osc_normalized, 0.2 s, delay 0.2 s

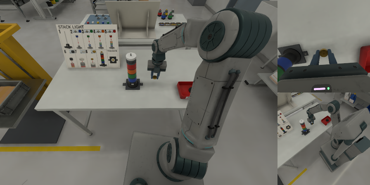R 521 131 839, 0 0 -100, 7 -100 0, 27. Base. Head 9 54. Camera -5 161 1373, 58 9 -81, 15 -99 0

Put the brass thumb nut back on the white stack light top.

[-0.003, 0.003, 0.278, 0.004, -0.004, 0.625, 0.66, 0.000, 0.000, 0.000, 0.000, 0.000]
